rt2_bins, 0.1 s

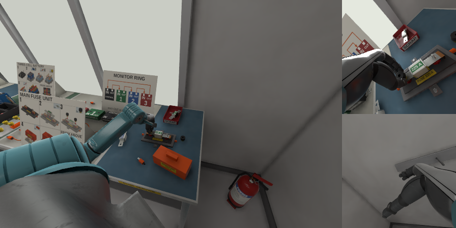R 522 -306 358, 84 31 -44, 34 -94 -1, 96, tips 15 -12 123, 21 106 124, 4 106 125. L 395 488 63, 0 0 -100, -84 -54 0, 19, tips 14 -29 124, 20 -63 125, 4 -64 124. Base. Head 44 38. Camera 118 59 562, 57 55 -61, 69 -72 0

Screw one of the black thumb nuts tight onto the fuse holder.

0 128 128 128 128 128 128 0 128 128 128 128 128 128 128 128 128 127 128 128 128 127 92 243 128 128 128 128 128 128 128 128 128 128 128 128 128 128
